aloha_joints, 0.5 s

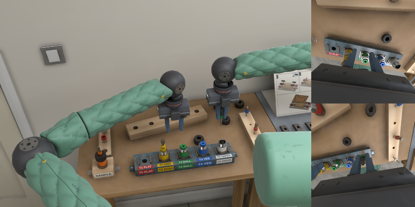R joints 111 44 -113 113 -80 77 -104, 715 -175 159, 0 0 -100, -20 -98 0, 15. L joints 90 30 -90 104 -90 90 -117, 742 5 136, 0 0 -100, -20 -98 0, 38. Torso joints 616. Base. Camera -167 324 1041, 75 -21 -63, -32 -95 -7
[1.575, 0.517, -1.562, 1.813, -1.576, 1.574, -2.047, 0.35, 1.938, 0.776, -1.971, 1.971, -1.391, 1.346, -1.820, 0.13, 0.616, 0.000, 0.000, 0.000]

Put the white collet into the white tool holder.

[1.561, 0.607, -1.570, 1.662, -1.589, 1.559, -2.288, 0.35, 1.941, 0.582, -1.937, 1.966, -1.349, 1.312, -1.642, 0.00, 0.615, 0.000, 0.000, 0.000]
